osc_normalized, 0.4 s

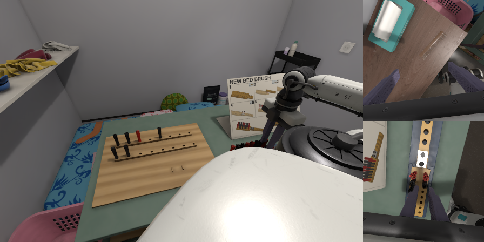R 81 -601 881, 0 0 -100, -76 66 0, 26. L 491 385 1043, 0 0 -100, 0 -100 0, 128. Base. Head -55 38. Camera 119 -71 1310, 45 -65 -62, -82 -57 0

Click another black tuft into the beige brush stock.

[0.519, 0.345, 0.089, 0.000, 0.000, 0.000, 0.60, 0.000, 0.000, 0.000, 0.000, 0.000, 0.000, -1.00, 0.000, 0.000, 0.000, 0.000, 0.000]
